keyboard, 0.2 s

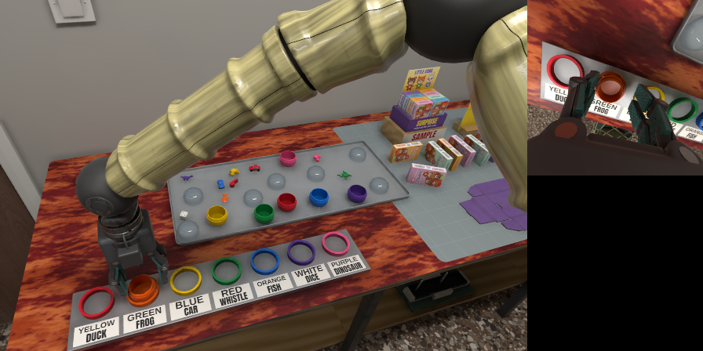R -211 582 369, 1 100 1, 94 -1 35, 61. Camera 647, 2 66 75, 100 -3 0

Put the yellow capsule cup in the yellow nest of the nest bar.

> d20 r8 w32
